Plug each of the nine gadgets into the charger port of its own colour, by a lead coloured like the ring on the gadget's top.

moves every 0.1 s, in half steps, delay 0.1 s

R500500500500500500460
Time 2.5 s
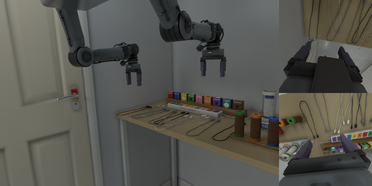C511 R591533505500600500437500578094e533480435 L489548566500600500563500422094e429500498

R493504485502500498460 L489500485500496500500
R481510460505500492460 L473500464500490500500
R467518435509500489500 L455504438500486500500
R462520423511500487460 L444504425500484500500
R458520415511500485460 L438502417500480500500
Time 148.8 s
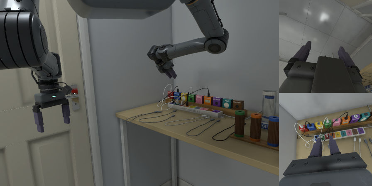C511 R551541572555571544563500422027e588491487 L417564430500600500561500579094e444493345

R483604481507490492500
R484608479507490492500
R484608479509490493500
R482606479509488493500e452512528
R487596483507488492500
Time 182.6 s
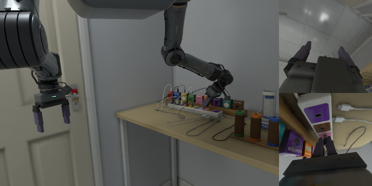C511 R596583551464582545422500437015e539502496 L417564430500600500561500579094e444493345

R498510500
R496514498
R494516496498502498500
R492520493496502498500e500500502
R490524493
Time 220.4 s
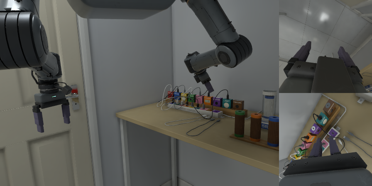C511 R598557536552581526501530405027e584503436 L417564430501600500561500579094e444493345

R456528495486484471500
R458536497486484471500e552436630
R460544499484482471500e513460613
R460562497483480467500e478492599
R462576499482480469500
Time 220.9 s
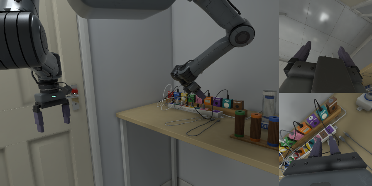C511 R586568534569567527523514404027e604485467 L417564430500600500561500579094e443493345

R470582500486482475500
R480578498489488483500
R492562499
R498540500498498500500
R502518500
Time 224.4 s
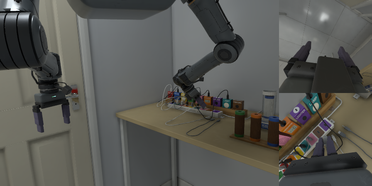C511 R590579537560580504499505400015e590500459 L417564430500600500561500579094e443493345

R518488503507546535500
R518490503511544535500
R518494503516542533500
R520494504517542533500
R522496504521540536500
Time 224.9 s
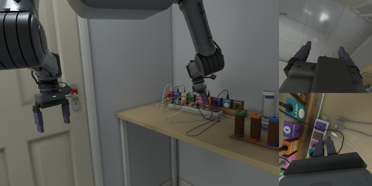C511 R595577537529596494457508410015e568512452 L417564430500600500561500579094e443493345

R524498504525536536500
R524500502527532536500
R524500502531528536500
R524502502533522537500
R522506498533516539500
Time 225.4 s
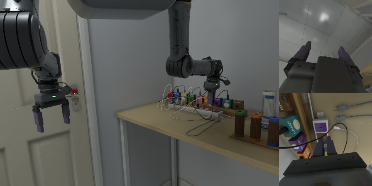C511 R601577538493598517429507430015e541515464 L417564430500600500561500579094e443493345

R523512494533512541500
R525516492533510541500
R527518486526506532500
R529518482513502517500
R521514484
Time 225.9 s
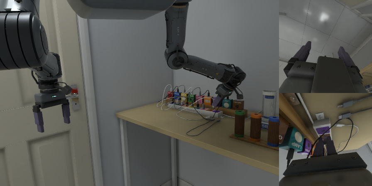C511 R607581537465582544422500437015e542506490 L417564430501600500561500579094e444493345

hold
R502502498500500500500
hold
hold
hold
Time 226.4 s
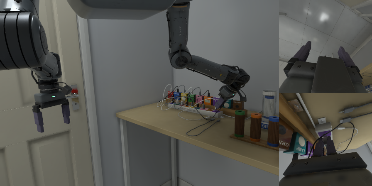C511 R609582535464582545422500437015e546506490 L417564430501600500561500579094e443493345

R500504500
R500508500
R500508500
R500508500
R500508498
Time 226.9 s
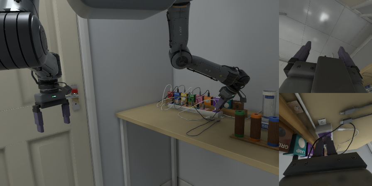C511 R609583535464582544422500437015e547506490 L417564430500600500561500579094e443493345

R500508498
R498508498
hold
hold
R494510498498502500500
R492516495496502500500
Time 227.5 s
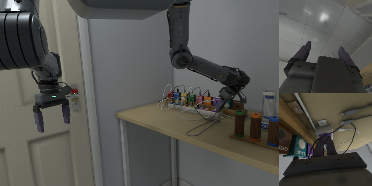C511 R609584535464582545422500437015e547506490 L417564430501600500561500579094e443493345

R490520495
R488524495
R488526493
R486530493
hold
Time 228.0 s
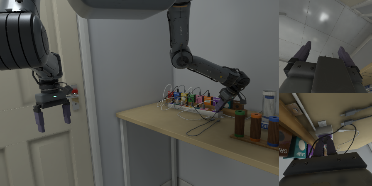C511 R609585535464581546422500438015e547506489 L417564430501600500561500579094e443493345

R488520495
R492512497
R498504500
R498502500498498500500
hold
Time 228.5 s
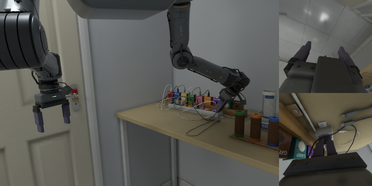C511 R609586535464582545422500438015e548506489 L417564430500600500561500579094e443493345

hold
hold
R498502500500500500512
hold
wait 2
R500500500
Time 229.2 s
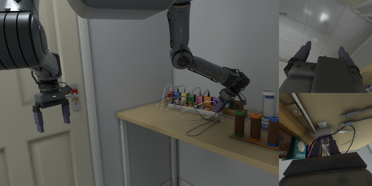C511 R609586535464582545422500437027e548506489 L417564430500600500561500579094e443493345

hold
R504486494
R509460487498500498500
R509444483497494484500
R503440482495486465500
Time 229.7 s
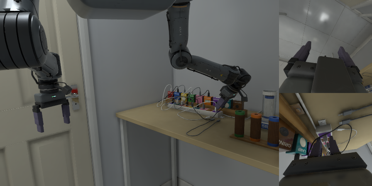C511 R610580533466583544422501437027e547506490 L417564430500600500561500579094e443493345

R491450485492480453500
R485462489490478447500
R481472492488478445500
R478478494488480447500
R476484494490480451500
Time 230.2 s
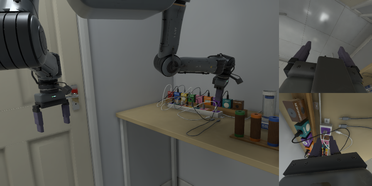C511 R607568530500595532442526423027e529512472 L417564430500600500561500579094e443493345

R476490496489480455500
R476492498489482461500e591500359
R474494498489482463500e623482383
R472498498489482463500e659464414
R468502494489482465500e676450457
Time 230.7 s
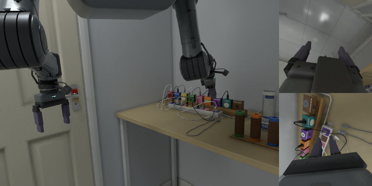C511 R601565529533591524470535411027e549515433 L417564430501600500561500579094e443493345

R468504494486482467500e668440507
R468506496486480471500e654434554
R468508496486480471500e637430591
R468514494484480471500e611428623
R468516494482478469500e580430638
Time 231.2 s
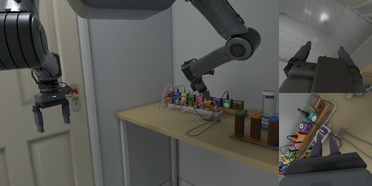C511 R592567527556580522497529404027e594497438 L417564430501600500561500579094e443493345

R468520496482476469500e544442634
R468532496481472466500e509464615
R468544496481470466500e483488595
R474560496482470471500
R480568498484472475500
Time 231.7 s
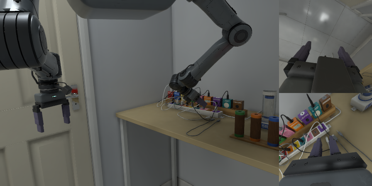C511 R585576525573562527528509404027e604484472 L417564430500600500561500579094e443493345

R488562499489482485500
R496546504
R500526502
hold
hold
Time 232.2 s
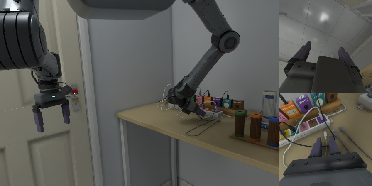C511 R584588525576557531538500408027e594490479 L417564430500600500561500579094e443493345

hold
R519502508500500500495
R539504515
R543510517
R533516513500500502500
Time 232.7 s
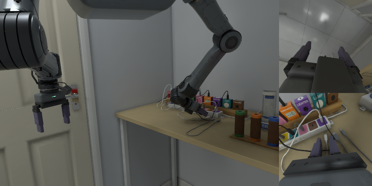C511 R589589527576557531538500408027e596490478 L417564430501600500561500579094e443493345

R517518507
R510516505
hold
R500502502
hold
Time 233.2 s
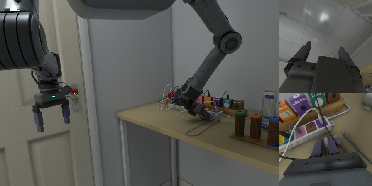C511 R593593529575558531538500407022e595491476 L417564430500600500561500579094e443493345

hold
R500500500500500500478
hold
hold
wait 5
R498470500
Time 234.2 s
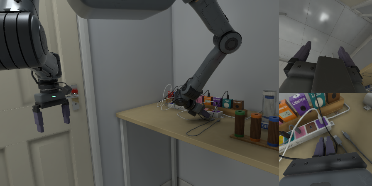C511 R593593529575558531538500407011e595491476 L417564430500600500561500579094e443493345

R498440502500502502500
R502424506503508510500
R504420506506516521500
R505422508508520527500
R509430513510520527500
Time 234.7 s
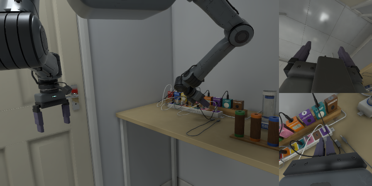C511 R593575530571565527530507405011e604484470 L417564430501600500561500579094e443493345

R511438515510520527500
R513442517510522531500
R521446520511526535500
R526450522513528537500
R528458526515528539500
